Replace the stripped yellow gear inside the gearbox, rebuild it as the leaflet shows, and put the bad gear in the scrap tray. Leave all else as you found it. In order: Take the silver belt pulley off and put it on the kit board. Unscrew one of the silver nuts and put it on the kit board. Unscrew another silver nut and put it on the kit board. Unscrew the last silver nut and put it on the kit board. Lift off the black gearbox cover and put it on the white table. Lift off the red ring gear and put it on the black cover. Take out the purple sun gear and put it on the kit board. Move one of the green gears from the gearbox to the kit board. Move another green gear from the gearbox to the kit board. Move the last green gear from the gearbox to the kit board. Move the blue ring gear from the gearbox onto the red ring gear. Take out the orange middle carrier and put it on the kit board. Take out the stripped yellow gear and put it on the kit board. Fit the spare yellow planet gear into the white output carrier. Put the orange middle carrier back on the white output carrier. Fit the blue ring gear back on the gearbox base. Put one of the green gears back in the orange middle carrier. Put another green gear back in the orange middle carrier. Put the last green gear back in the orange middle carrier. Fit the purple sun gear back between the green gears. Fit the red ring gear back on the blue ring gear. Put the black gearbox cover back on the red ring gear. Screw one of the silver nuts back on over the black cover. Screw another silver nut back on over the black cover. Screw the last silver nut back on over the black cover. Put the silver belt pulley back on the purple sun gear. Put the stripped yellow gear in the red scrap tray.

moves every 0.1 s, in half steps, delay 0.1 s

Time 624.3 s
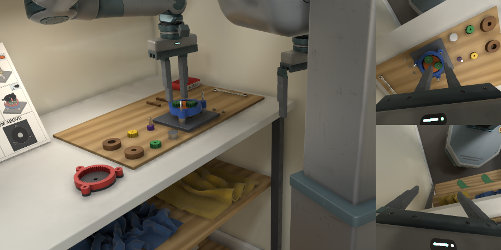C524 R574621535500600500410500456128e645571491 L485607537500600500411500454036e427524477

L500500497500604500500
L500500497500604500500e500474511
L500500497500604500500
L499500499500606500500
L499500499500606500500
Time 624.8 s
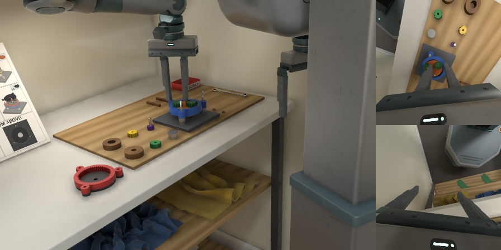C524 R574621535500600500410500456128e645571491 L486607537500600501404500528036e427520479

L499500499500604500500
L497500497500604500500
L499502496500600500500e502482509
L500512497500578500500
L500522497500552500500
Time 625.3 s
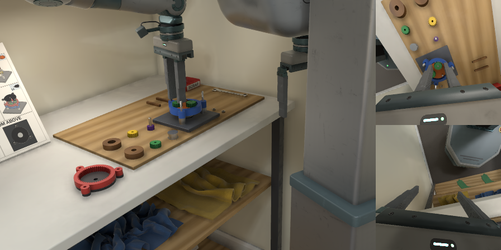C524 R574621535500600500410500456128e645571491 L485608537500600500450500587036e427516480

L499520499
L499510499501510499500
hold
L499498496500500500482
hold
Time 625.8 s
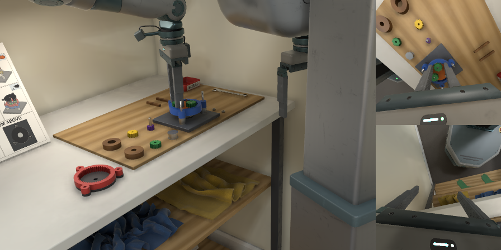C524 R574621535500600500410500456128e645571491 L485611537500600500472500596036e428517480

hold
hold
hold
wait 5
L499454496
L497418494500496500500
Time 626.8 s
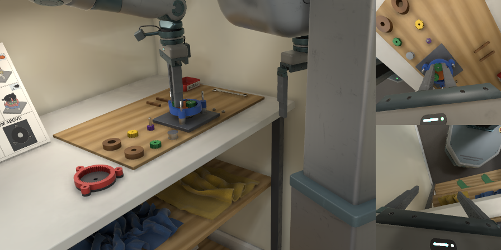C524 R574621535500600500410500456128e645571491 L485611537500600500472500596024e428517480

L489416483501472499500
L477452466500444500500
L466488448500408500500e455504463
L455504436500384500500e450516451
L451520428500368500500e446528441
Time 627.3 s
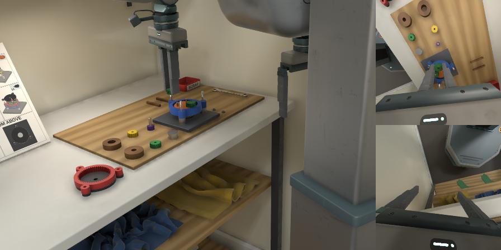C524 R574621535500600500410500456128e645571491 L482600532500600501440499580024e421512477

L448536426499362499500
L448550423499360499500
L448552426499360499500
L448552426500360500500e460558420
L449550427500364500500e464554419
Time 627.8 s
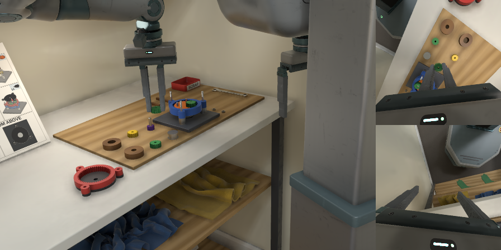C524 R574621535500600500410500456128e645571491 L471608517500600500400500493024e410521463

L455546433500378500500e471548427
L463538445500400500500
L478522464500436500500
L489514483
L497526494
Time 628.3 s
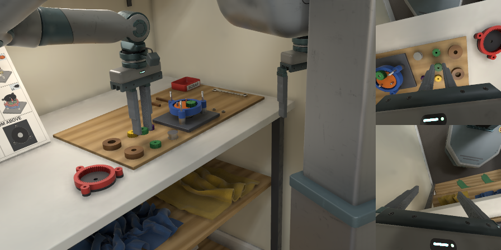C524 R574621535500600500410500456128e645571492 L463616505500600500432500427024e404530448

L501544499
L500542497
hold
hold
hold
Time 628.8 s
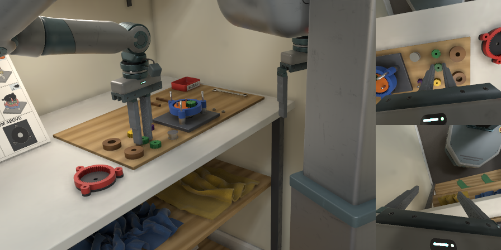C524 R574621535500600500410500456128e645571492 L463623505500600500433500426024e405534446

L501500499500500500515
L501500499500500500512
hold
hold
L500492497
L500470497
